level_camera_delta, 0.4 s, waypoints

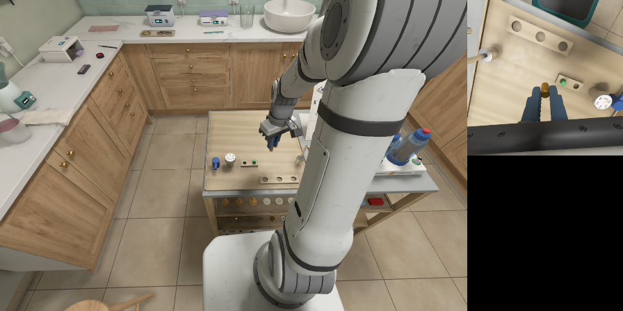R 142 551 470, -1 100 0, -88 -1 -48, 12. Base. Camera 702, 0 80 61, 100 0 0

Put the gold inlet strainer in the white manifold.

R597452491500457499495 B500500500
